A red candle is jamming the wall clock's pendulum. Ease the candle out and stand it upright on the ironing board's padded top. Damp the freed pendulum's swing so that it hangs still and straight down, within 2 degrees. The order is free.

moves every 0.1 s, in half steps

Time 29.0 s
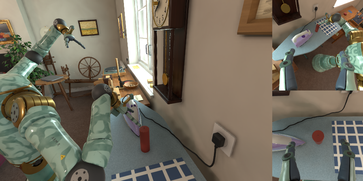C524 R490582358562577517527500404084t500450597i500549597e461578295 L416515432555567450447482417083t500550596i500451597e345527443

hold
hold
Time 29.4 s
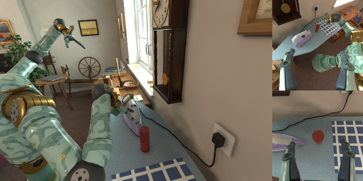C524 R490582358562577517527500404084t500450597i500549597e462578295 L416515432555567450447482417083t500550596i500451597e345527443

hold
hold
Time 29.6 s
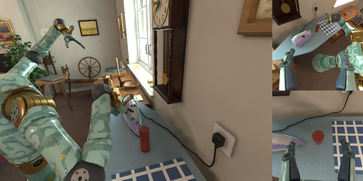C524 R490582358562577517527500404084t500450597i500549597e462578295 L416515432555567450447482417083t500550596i500451597e345527443

hold
hold
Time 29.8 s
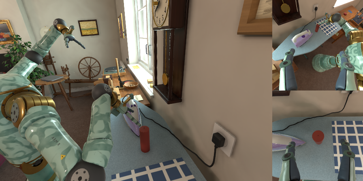C524 R490582358562577517527500404084t500450597i500549597e462578295 L416515432555567450447482417083t500550596i500451597e345527443

done
